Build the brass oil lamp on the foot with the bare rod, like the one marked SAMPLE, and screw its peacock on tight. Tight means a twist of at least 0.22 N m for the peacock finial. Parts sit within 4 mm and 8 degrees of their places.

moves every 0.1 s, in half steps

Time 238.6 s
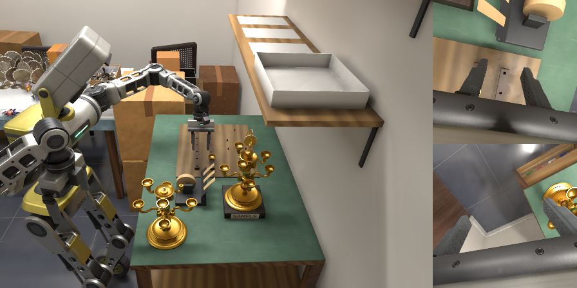C535 R417651401500600500521500598110e363630366 L496703534502593464400500493051e439647600

L537538567498462500500
L535544569500462500500
L535552569500468500500e488512510
L534556564500478500500e495510503
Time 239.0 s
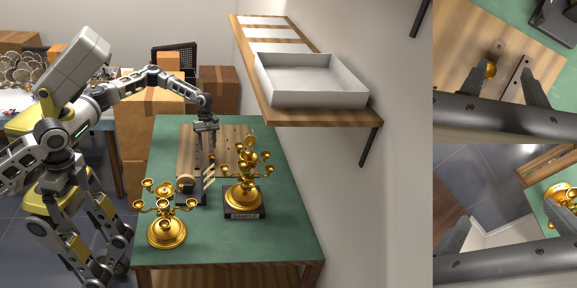C535 R417651401500600500521500598110e363630366 L504712549512593465406499466051e436650604

L524548540500488498500
L514536514
L506518503
L500506500
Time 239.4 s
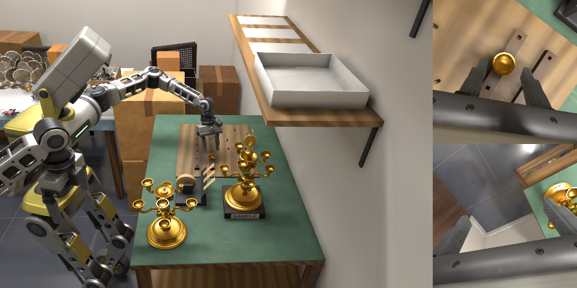C535 R417651401500600500521500598110e363630366 L508720554514593465408500461051e436652603

hold
hold
L503506496
L503516492
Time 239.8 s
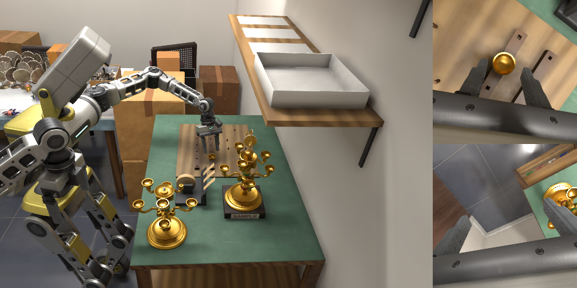C535 R417651401500600500521500598110e363630366 L508720554515593465408500461051e436652603

L504528490
L503534492
L503530494
L503520496
